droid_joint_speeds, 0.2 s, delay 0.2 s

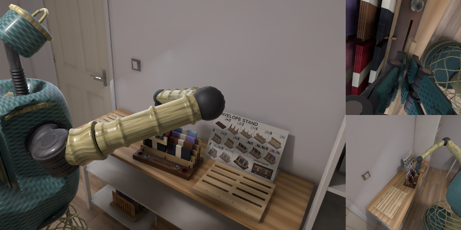R joints 112 34 62 115 -78 -67 -34, 647 -50 989, -1 4 -100, -95 -31 0, 5. Torso joints 683. Base. Camera -136 -992 1744, 61 65 -45, 74 -67 3

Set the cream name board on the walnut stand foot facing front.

[-0.17, -0.01, -0.12, -0.02, -0.21, 0.16, 0.03, 1.00, 0.000, 0.000, 0.000, 0.00]
